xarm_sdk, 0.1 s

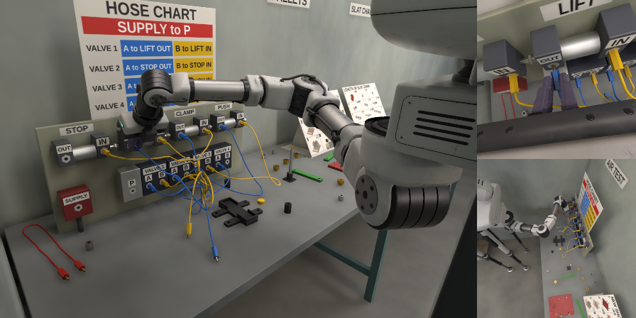R 863 149 236, 66 0 -75, -1 -100 -1, 12. Base. Camera 100 468 504, 69 -63 -36, -67 -74 2
arm.set_servo_cartesian([863.5, 148.7, 235.8, -179.1, -41.1, -1.2])
arm.set_gripper_position(96)
base.move(0.0, 0.0, 0.0)

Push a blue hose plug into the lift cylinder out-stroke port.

arm.set_servo_cartesian([871.5, 149.2, 234.7, -179.4, -41.5, -1.0])
arm.set_gripper_position(0)
base.move(0.2, 0.0, 0.0)
